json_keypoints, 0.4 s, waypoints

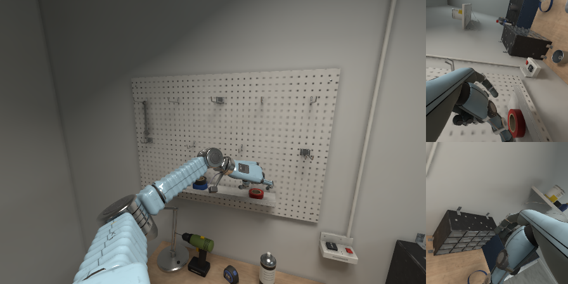R 614 45 1489, 0 0 -100, 100 0 0, 108, tips 16 23 126, 25 155 127, 7 155 127, -11 156 122, -28 156 103. L 498 590 1378, 38 53 -76, -83 56 -2, 51, tips 16 -37 127, 16 -141 127, 7 -69 81, -9 -63 72, -21 -61 62. Camera 54 84 1709, 45 87 -22, 89 -46 0
{"right": {"points": [613.8, 45.5, 1609.0, 549.9, 45.5, 1488.9, 677.9, 45.4, 1489.1], "thumb": [16.1, 22.8, 126.3], "index": [24.9, 155.3, 127.3], "middle": [6.6, 155.1, 127.3], "ring": [-11.4, 155.8, 122.5], "little": [-28.0, 155.9, 103.0]}, "left": {"points": [453.1, 525.7, 1468.8, 468.6, 609.5, 1377.1, 527.6, 569.7, 1378.4], "thumb": [16.3, -36.9, 126.9], "index": [16.3, -140.5, 127.0], "middle": [6.8, -68.6, 81.0], "ring": [-9.1, -62.7, 72.0], "little": [-20.8, -60.9, 62.3]}}

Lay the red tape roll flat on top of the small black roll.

{"right": {"points": [613.8, 45.4, 1609.0, 549.8, 45.3, 1489.0, 677.8, 45.3, 1489.0]}, "left": {"points": [475.1, 547.1, 1439.1, 498.2, 636.1, 1354.2, 554.6, 593.0, 1354.0], "thumb": [16.2, -36.4, 126.7], "index": [16.4, -140.8, 126.9], "ring": [-9.2, -62.8, 71.9], "little": [-20.4, -60.9, 62.5]}}
